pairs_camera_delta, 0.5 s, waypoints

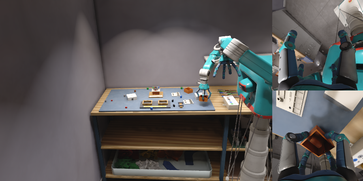R 580 54 1847, 7 93 37, 92 7 -38, 62, tips 0 -37 122, 33 0 123, 0 38 123, -33 0 123. L 555 -94 1316, 0 99 -13, 14 13 98, 126, tips 0 73 123, 73 0 123, 0 -73 123, -73 0 123. Base. Camera 864, -7 -93 -37

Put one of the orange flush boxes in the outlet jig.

R: position x=-97 y=-15 z=+32 rotation rx=-1.4 ry=-14.2 rz=-5.6 grip=-15 thumb thumb_x=+0 thumb_y=+17 thumb_z=-5 index index_x=-25 index_y=+0 index_z=-10 middle middle_x=+0 middle_y=-25 middle_z=-8 ring ring_x=+25 ring_y=+0 ring_z=-10 | L: position x=-1 y=+0 z=+0 rotation rx=+0.0 ry=+0.0 rz=-0.1 | base forward=+0 left=+0 turn_left=+0.0
